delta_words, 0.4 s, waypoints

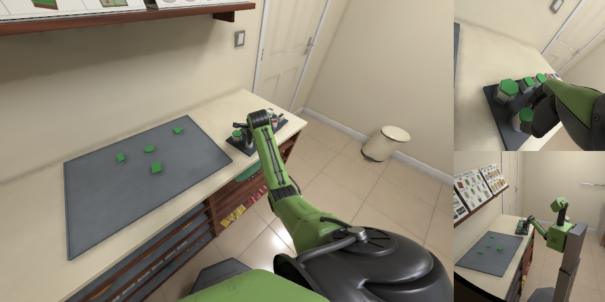R 116 525 548, 0 100 0, 19 0 98, 26, tips 16 26 124, 23 68 125, 6 67 125, -10 43 56. Base. Head -18 48. Camera 592, 0 74 67, 100 0 0

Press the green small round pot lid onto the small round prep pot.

R up 2 near 1 tipaway 0 close 15t502531488i498485495m499485493r500500500 B500500500 E501500
